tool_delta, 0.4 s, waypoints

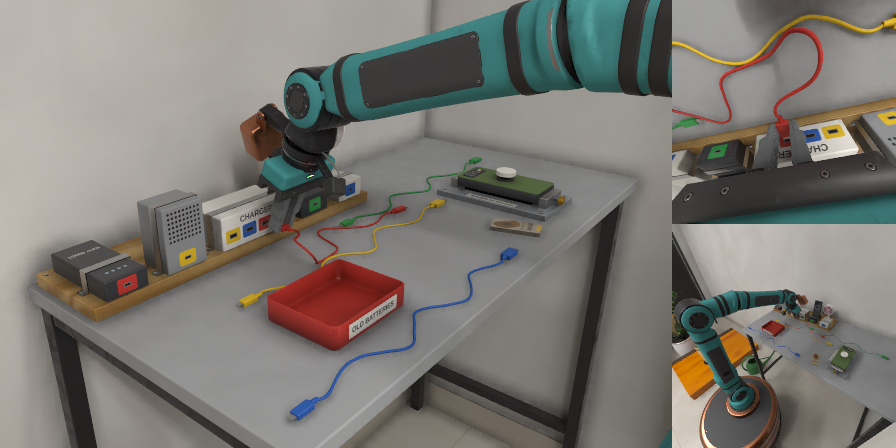R -86 376 905, -30 92 26, -64 1 -77, 16. Camera 431, 0 39 92, 100 0 0

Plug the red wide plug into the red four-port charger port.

R498500504500500500484
